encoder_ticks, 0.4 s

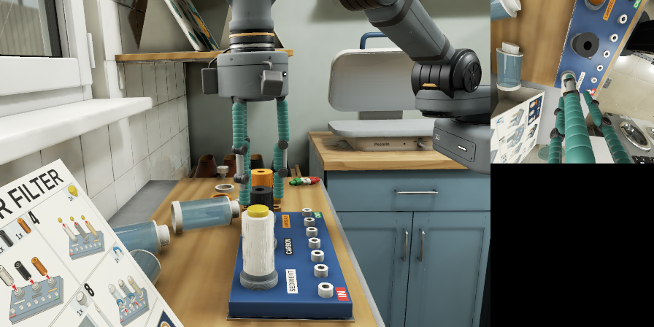R joints -30 -6 48 54 -26 92 38, 573 367 1023, -1 2 -100, -49 -87 -1, 50. Torso joints 793. Base. Camera 545 945 1207, 7 -97 -24, -100 -7 -3
1703,1978,2597,2667,1751,3096,2480,50,793,0,0,2048

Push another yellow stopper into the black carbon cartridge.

1785,1986,2456,2928,1758,2946,2475,53,793,0,0,2048
